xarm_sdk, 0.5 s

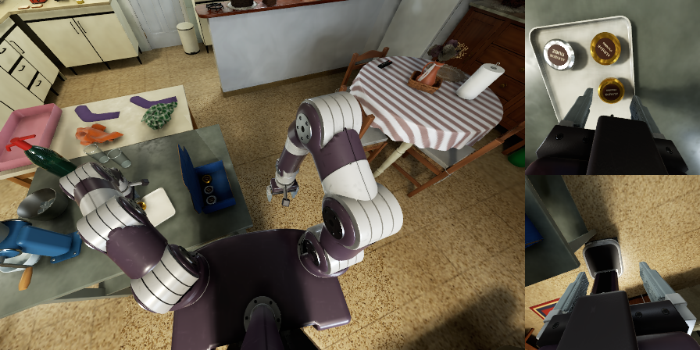R 318 -146 170, 0 0 -100, 0 -100 0, 94. L 449 544 61, -3 17 -99, 98 19 0, 69. Base. Camera 10 -10 860, 52 -9 -85, -17 -99 0
right.set_servo_cartesian([317.5, -146.4, 169.5, 179.9, 0.1, 0.0])
right.set_gripper_position(850)
left.set_servo_cartesian([448.7, 543.7, 61.3, -179.9, -9.7, 100.7])
left.set_gripper_position(623)
base.move(0.0, 0.0, 0.0)

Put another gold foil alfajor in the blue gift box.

right.set_servo_cartesian([317.7, -146.2, 169.4, 180.0, 0.1, 0.0])
left.set_servo_cartesian([450.1, 544.7, 26.6, -180.1, -10.0, 100.8])
left.set_gripper_position(512)
base.move(0.0, 0.1, 0.0)
